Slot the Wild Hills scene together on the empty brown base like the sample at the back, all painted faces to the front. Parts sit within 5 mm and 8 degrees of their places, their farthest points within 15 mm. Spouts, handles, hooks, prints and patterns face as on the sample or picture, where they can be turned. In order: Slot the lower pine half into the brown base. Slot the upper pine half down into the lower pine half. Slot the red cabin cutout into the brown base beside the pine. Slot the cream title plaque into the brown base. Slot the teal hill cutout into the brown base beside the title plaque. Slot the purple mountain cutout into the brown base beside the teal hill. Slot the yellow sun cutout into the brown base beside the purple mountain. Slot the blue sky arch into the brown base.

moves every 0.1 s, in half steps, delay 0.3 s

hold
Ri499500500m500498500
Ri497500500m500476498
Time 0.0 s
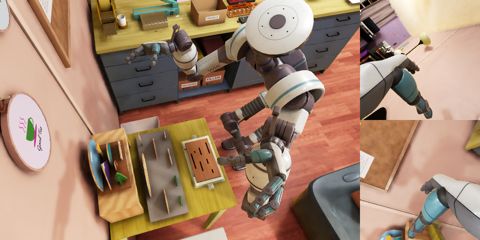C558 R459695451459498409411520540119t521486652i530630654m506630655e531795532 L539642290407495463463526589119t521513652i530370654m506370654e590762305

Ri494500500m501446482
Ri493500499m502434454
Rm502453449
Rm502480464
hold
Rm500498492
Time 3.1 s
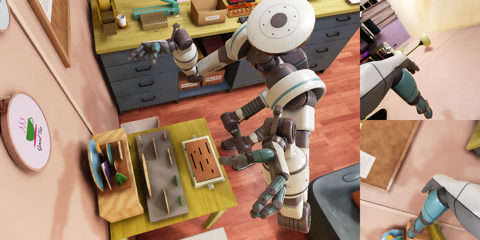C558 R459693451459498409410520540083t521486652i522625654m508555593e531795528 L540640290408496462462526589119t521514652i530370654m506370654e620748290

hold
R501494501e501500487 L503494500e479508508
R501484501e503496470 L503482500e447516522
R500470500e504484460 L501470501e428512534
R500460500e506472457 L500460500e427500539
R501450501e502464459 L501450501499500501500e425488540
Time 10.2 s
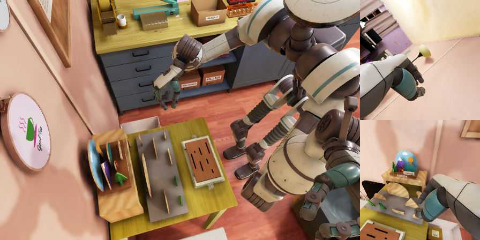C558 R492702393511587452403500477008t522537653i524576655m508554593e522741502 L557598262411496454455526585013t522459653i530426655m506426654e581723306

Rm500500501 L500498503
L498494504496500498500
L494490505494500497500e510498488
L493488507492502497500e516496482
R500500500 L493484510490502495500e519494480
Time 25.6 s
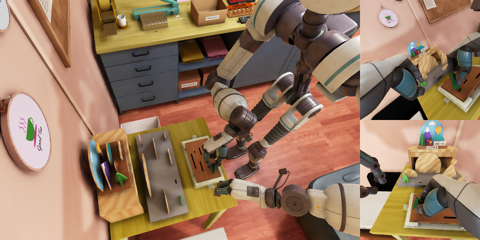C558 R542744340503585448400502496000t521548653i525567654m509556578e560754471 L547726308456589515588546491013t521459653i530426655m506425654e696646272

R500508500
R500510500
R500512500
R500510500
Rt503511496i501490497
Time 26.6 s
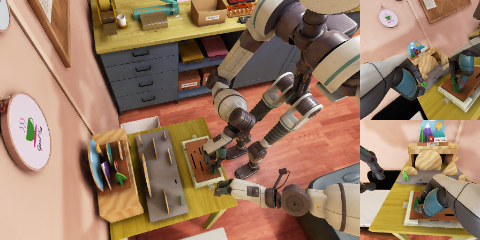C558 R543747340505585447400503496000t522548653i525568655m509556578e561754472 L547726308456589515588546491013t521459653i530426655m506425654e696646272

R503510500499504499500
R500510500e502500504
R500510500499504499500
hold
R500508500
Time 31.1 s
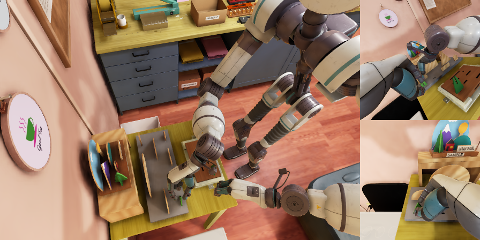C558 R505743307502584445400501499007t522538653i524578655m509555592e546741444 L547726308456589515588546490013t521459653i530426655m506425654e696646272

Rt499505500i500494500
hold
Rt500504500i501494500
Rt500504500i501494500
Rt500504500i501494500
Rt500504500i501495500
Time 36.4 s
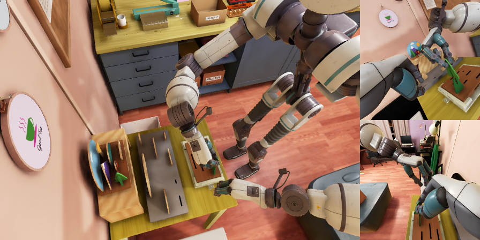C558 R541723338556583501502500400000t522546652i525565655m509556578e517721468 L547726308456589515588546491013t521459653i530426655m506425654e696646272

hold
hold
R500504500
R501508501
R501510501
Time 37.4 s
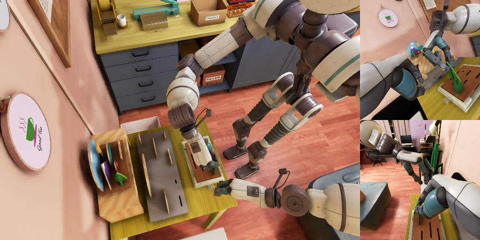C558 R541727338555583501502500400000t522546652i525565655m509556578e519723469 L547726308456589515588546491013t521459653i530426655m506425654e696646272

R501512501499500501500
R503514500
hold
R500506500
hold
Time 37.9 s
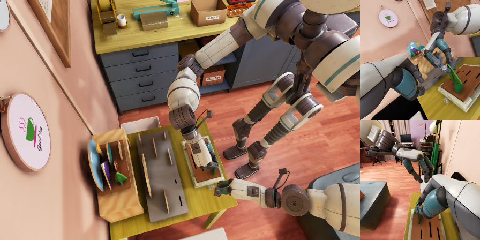C558 R542729338554584501502499400000t522546652i525565655m509556578e519724470 L547726308456589515588546491013t521459653i530426655m506425654e696646272

hold
hold
R500504500
R500508500
R500512500
R500512500
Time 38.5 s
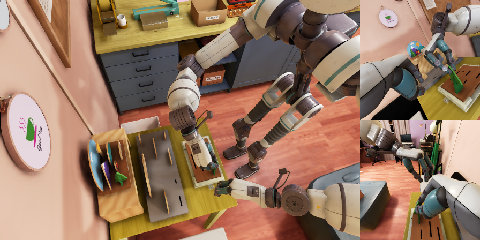C558 R542730338554584501502499400000t522546652i525565655m509556578e519724470 L547726308456588515588546491013t521459653i530426655m506425654e696646272

R500512500
R500512500
R500512500
R501512499
R501512499
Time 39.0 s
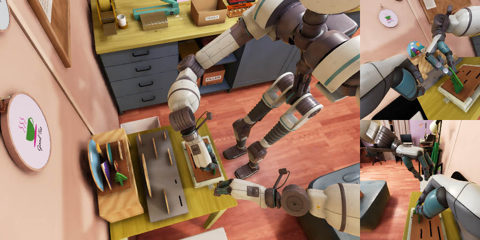C558 R542732338554584501502499400000t522546652i525565655m509556578e520725470 L547726308456589515588546491013t521459653i530426655m506425654e696646272

R500512500
R500510500
hold
hold
hold
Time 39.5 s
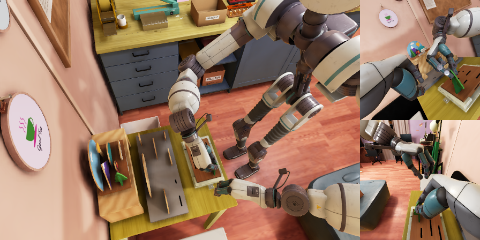C558 R542735338554584501502500400000t522546652i525565655m509556578e521726471 L547726308456589515588546491013t521459653i530426655m506425654e696646272

R500500500t501506499i501495499
Rt500501500i500499500
Rt500499500i500500499
R500500500500498500500i500500499
Rt500499499i500501499
Rt500499500i500501500
Rt500495500i499505500m500500501
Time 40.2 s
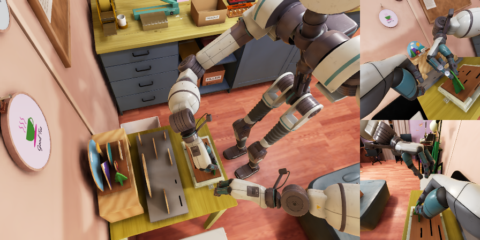C558 R542735338554584501502499400000t522544653i525567655m509556578e521726470 L547726308456588515588546491013t521459653i530426655m506425654e696646272

Rt500491500i498512500m500500502
Rt500489500i498513500m500498509
Rt500493500m500496508
Rt500497501m500499508
Rt500501501m500501505
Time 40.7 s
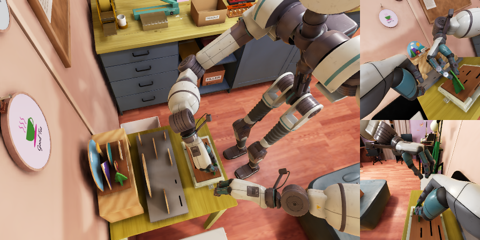C558 R542735338554584501503499400007t521538652i524575655m509556580e521726470 L547726308456588515588546491013t521459653i530426655m506425654e696646272

Rm500502505
R500498500m500500503
R500492500500504500500m500500502
R500482503500508500500
R500482506499516501500
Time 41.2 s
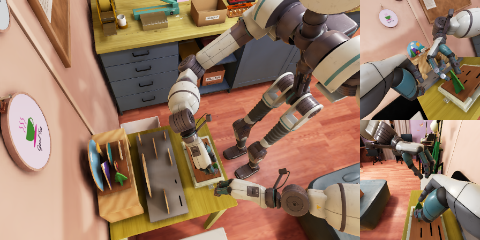C558 R542735338554584501503499400014t521534653i523582655m509554591e521726470 L547726308456589515588546491013t521459653i530426655m506425654e696646272

R500490506499526501500
R502498507500532500500
R503500505501536501500
R502500504501536501500
R503502503501536501500
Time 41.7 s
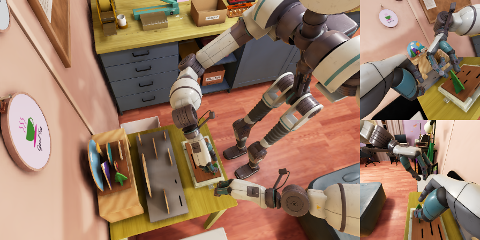C558 R542732339553585493488499401013t521534653i523582655m509554592e522727476 L547726308456588515588546491013t521459653i530426655m506425654e696646272

R503500503499536501500
R504500504499538501500
R504500504500538503500e525522511
R504500504501536501500
R504500504501536501500
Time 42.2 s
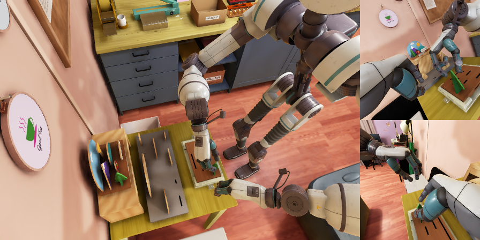C558 R542732339547585477457499410013t521534653i523582655m509554592e528733481 L547726308456588515588546491013t521459653i530426655m506425654e696646272

R506502503501536501500
R506500503500536503500
R506500503500538503500
R506500503501538501500
R504502501503536503500
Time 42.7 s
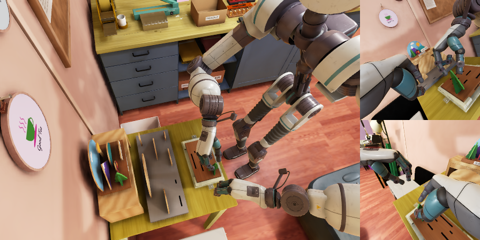C558 R542731339536585462427499431013t521534653i523582655m509554592e536740481 L547726308456588515588546491013t521459653i530426655m506425654e696646272

R504502501503536503500
R507502501503536503500e535520467
R507502501501536501500
R504500501501536501500
R504502501503532503500
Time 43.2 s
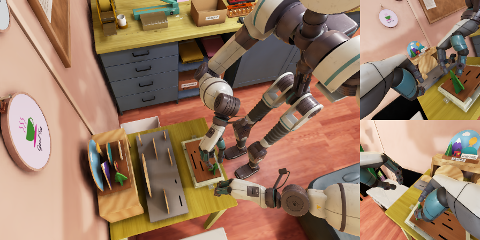C558 R542731340522586453410499456013t521534653i523582655m509554592e546747474 L547726308456589515588546491013t521459653i530426655m506425654e696646272

R503504500502526504500
R499504499502516504500e509504484
R500504500501508501500
hold
hold
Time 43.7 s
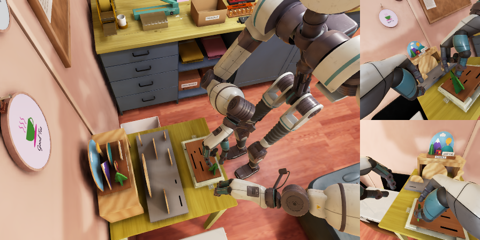C558 R543732340507586449402498483013t521534653i523582655m509554592e554750468 L547726308456588515588546491013t521459653i530426655m506425654e696646272

hold
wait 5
R500502500t500504500i500497500
R501506499t500506500i501496500
R503508500i501495500
Rt500505500i501495500
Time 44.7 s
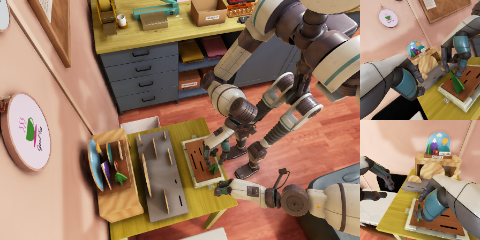C558 R542732340506586450401498484013t521534653i523582655m509554592e554750467 L547726308456589515588546491013t521459653i530426655m506425654e696646272

Rt500505500i500496500
Rt500505500i500496500
R500502500t500501500i500495500
R500508500t500504499i501496499
R500512500t500509497i501492497m500500496
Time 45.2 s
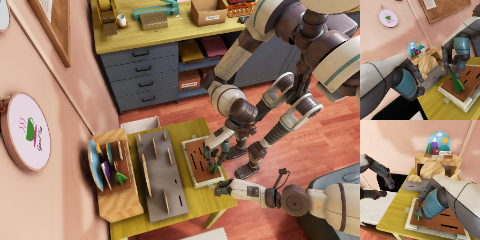C558 R543733340506586450401498484002t522542654i524575655m509554592e554751467 L547726308456588515588546491013t521459653i530426655m506425654e696646272

R500512500t501514495i502489496
R500512500m500500496
R499512499t501513496i502488496m500500496
R499514499m500500496
R500512500m500500496
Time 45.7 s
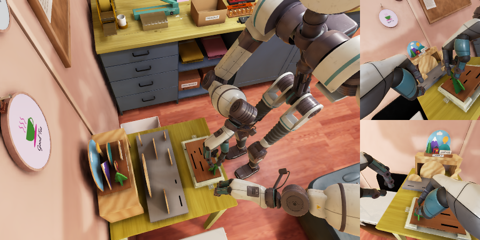C558 R543735340506586450401498484000t522544653i524574655m509554589e555751469 L547726308456589515588546491013t521459653i530426655m506425654e696646272

R500514500
R500514500m500500496
R500514500
R499514499m500500496e495500509
R499512499
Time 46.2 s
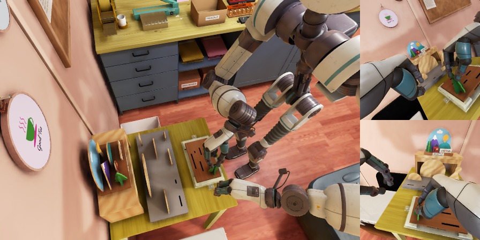C558 R543737340506586450401498484000t522544653i524573655m509555584e556752470 L547726308456589515588546491013t521459653i530426655m506425654e696646272

Rm500501498
hold
hold
R499508499t500507498i501494498
R499506499t500501500i500499500m500499500
R499502499t500499500i500501500
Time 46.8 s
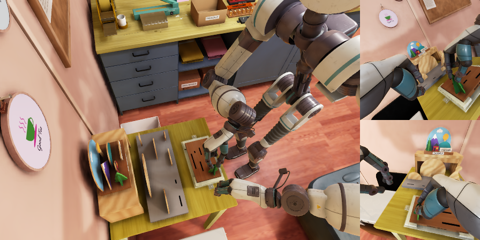C558 R543738340506586449401498484001t522543653i524573654m509556579e556752471 L547726308456589515588546491013t521459653i530426655m506425654e696646272

R499496499
R500480500t500499500i500501500
R500466500501500501500i500501500
R498490509513502504500t500498500i500502500m500500502
R494528519526504507500t500497500e481488485
R476540530533504511500i499501500m500498509e468482493
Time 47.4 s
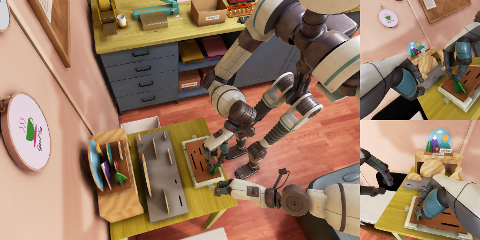C558 R543734340505587451401497484003t522541653i524575655m509555579e555751468 L547726308456588515588546490013t521459653i530426655m506425654e696646272

R453528538536504511500i499501500m500498509e459476495
R435514546537506509500t499500500m500500505e452470494
R430508548536506511500m500500503e447466496
R437502543532506510500m500500503e453468498
R447500536526504507500m500500503e460472499
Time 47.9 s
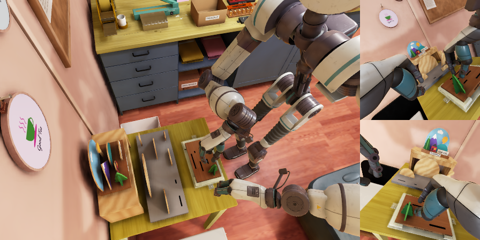C558 R532741351496598478401493488006t522539653i523577655m509553588e547746466 L547726308456588515588546491013t521459653i530426655m506425654e696646272

R453496528523502507500m500501502e505502488
R445496534526504507500m499501502e578546470
R433496542532506510500e609560456
R423494550537506512500m500501502e586540458
R419494551539506513500e542516468
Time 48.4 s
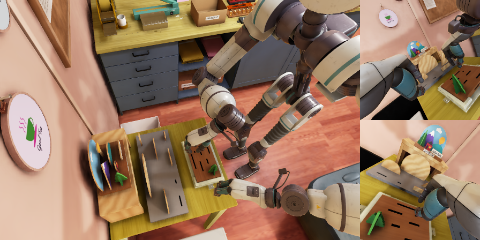C558 R518741360489599499401489488006t521539653i523578655m509553591e546745464 L547726308456589515589546491013t521459653i530426655m506425654e696646272

R418490550536506514500e513502477
R420488544536506514500e498496482
R432480533532504512500e489490479
R450478520526504510500e489488479
R469482507516502506500e491492484
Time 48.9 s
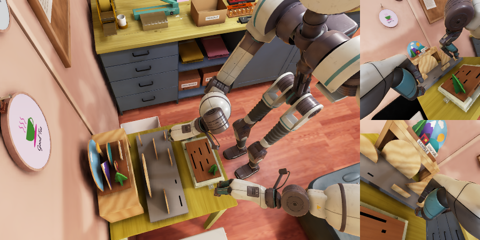C558 R498739374481593531402484489007t521539653i523578655m509554593e557750456 L547726308456589515588546490013t521459653i530426655m506425654e696646272

Re497496492
hold
hold
hold
hold
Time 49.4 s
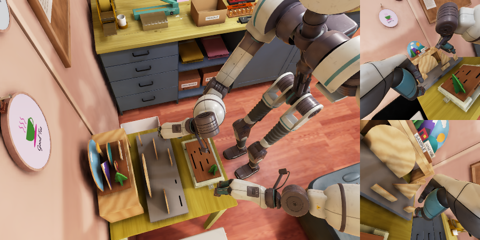C558 R490735377478588543402481489007t521539653i523578655m509554593e555748452 L547726308456588515588546491013t521459653i530426655m506425654e696646272

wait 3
R489512506
R480526514500500503500
R478542518
R485548519
R491544516
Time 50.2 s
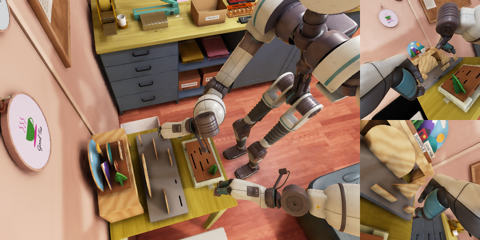C558 R489737378478587543402481489007t521539653i523578655m509554593e555749454 L547726308456588515588546491013t521459653i530426655m506425654e696646272

R496534513
R499518507
hold
hold
hold
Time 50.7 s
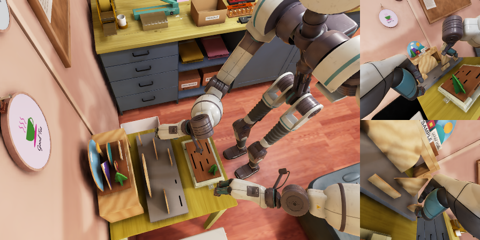C558 R486747382477587543403480489007t521539653i523578655m509554593e558752460 L547726308456588515588546491013t521459653i530426655m506425654e696646272

Rt500502500i500499500
Rt500506500i500496500
hold
Rt500505500i500496500
Rt500505500i500496500
Rt500505500i500496500
Rt500503500i500495500
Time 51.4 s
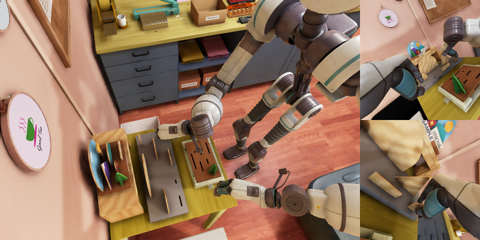C558 R486747382477587543403480489000t521545653i524574655m509554593e558752460 L547726308456589515588546491013t521459653i530426655m506425654e696646272

Rt500500499i500495500
Rt500503499i500498499
Rt501508498i501495498m500500498
Rt502514496i502492496m500499496
Rt502513496i502489496
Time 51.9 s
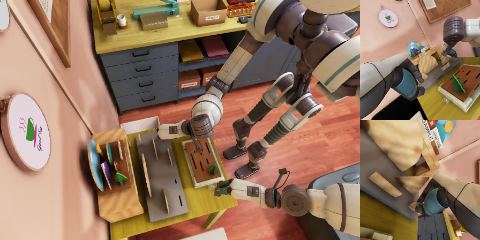C558 R486747382477587543403480489000t521546654i524569656m509554593e558752460 L547726308456588515588546491013t521459653i530426655m506425654e696646272

R500498500m500500496
R499492499m500500496
R499482499m500500496
R500470500m500500496e484490494
R501464501500496500500
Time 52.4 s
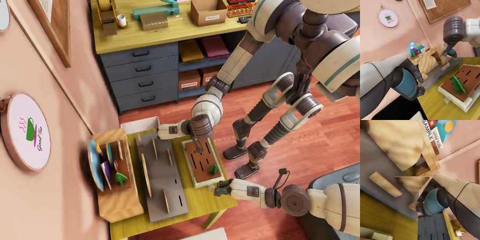C558 R486747382477587543403480489000t521549653i525569655m509554588e558752460 L547726308456588515588546491013t521459653i530426655m506425654e696646272

R504464504500480500500m500500496
R512470508501460499500
R515468513501444499500m500500497
R516466515500432500500m500501498e480500600
R515464516500428500500e472492615
